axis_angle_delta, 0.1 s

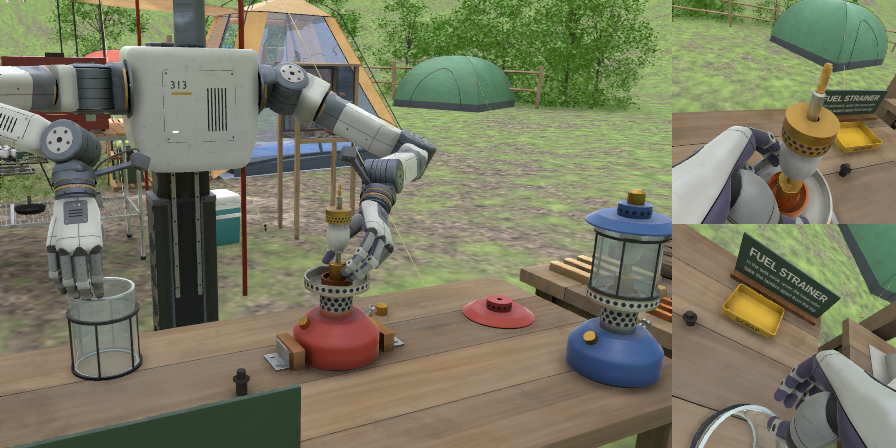R 536 -271 164, -16 7 -98, 97 -15 -17, 17, tips 15 31 124, 21 63 125, 4 63 126, -12 63 121, -28 66 109. L 586 129 166, 3 -70 -71, -100 -5 1, 66, tips 15 -6 124, 24 -87 126, 6 -87 125, -10 -40 66, -22 -39 60. Base. Camera 1548 -340 524, -87 42 -26, 43 90 2

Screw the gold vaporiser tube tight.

right position: 0.1 -0.1 -0.1; rotation: 0.81 0.58 -0.07 0.1; gripper: 1.7; thumb: 0.0 0.0 0.0; index: 0.0 0.0 0.0; middle: 0.0 0.0 0.0; ring: 0.0 0.0 0.0; little: 0.0 0.0 0.0
left position: 0.3 -0.1 0.1; rotation: 0.39 -0.01 0.92 8.7; gripper: 6.6; thumb: 0.0 0.1 0.0; index: 0.0 0.0 0.0; middle: 0.0 0.0 0.0; ring: 0.0 0.0 0.0; little: 0.0 0.0 0.0
base: 0.0 0.0 0.0
